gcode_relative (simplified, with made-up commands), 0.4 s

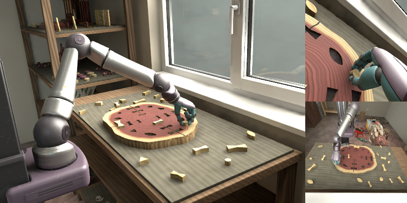R 632 46 63, 2 1 -100, 100 -9 2, 16, tips 15 33 125, 20 64 126, 4 64 126, -10 40 67, -22 39 59. Base. Camera -94 -979 582, 46 83 -31, 86 -50 -6

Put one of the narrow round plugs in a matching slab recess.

G91 G1 X0.0 Y-0.9 Z3.1 A0.0 B0.0 C0.0 S14.8
M100 (thumb) 0.9 -5.0 0.4
M100 (index) -0.2 0.1 0.3
M100 (middle) -0.1 1.3 -0.7
